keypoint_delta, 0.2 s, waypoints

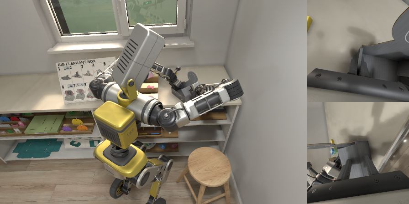R 224 853 1020, -21 70 68, 39 70 -60, 40. L 161 899 1161, 50 80 32, 54 0 -84, 6. Base. Camera 923, -4 67 74, 100 5 0

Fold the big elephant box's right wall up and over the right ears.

R481499521537534487549518467 L500503500498498506504498496 B500500500
